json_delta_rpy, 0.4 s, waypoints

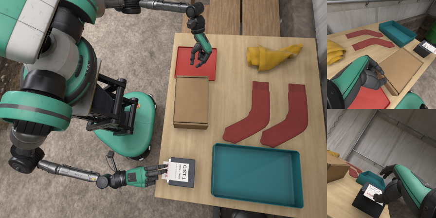R 397 -323 135, 73 26 -63, 64 7 77, 61, tips 15 12 125, 24 90 126, 6 86 126, -10 40 66, -21 39 59. L 511 153 179, -37 -51 -77, -91 35 21, 3, tips 15 -34 125, 16 -59 125, 6 -44 74, -10 -40 66, -22 -39 59. Base. Camera 501 -318 996, -13 28 -95, 99 12 -10

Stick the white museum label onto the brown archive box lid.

{"right": {"position": {"x": -2.7, "y": -1.3, "z": -18.2}, "rotation": {"roll": 0.0, "pitch": 0.0, "yaw": -4.4}, "grip": 0.29, "thumb": {"thumb_x": 0.0, "thumb_y": 16.3, "thumb_z": 0.0}, "index": {"index_x": -0.2, "index_y": -18.8, "index_z": 0.0}, "middle": {"middle_x": 0.0, "middle_y": -19.6, "middle_z": 0.1}, "ring": {"ring_x": -0.1, "ring_y": 0.3, "ring_z": 0.0}, "little": {"little_x": 0.2, "little_y": -0.1, "little_z": -0.1}}, "left": {"position": {"x": 0.1, "y": -0.2, "z": 0.0}, "thumb": {"thumb_x": 0.5, "thumb_y": -0.6, "thumb_z": -0.3}, "index": {"index_x": -0.1, "index_y": -0.6, "index_z": 0.1}, "middle": {"middle_x": 0.2, "middle_y": 0.1, "middle_z": 0.3}, "ring": {"ring_x": -0.8, "ring_y": 0.2, "ring_z": -0.4}, "little": {"little_x": 0.2, "little_y": 0.1, "little_z": -0.1}}}
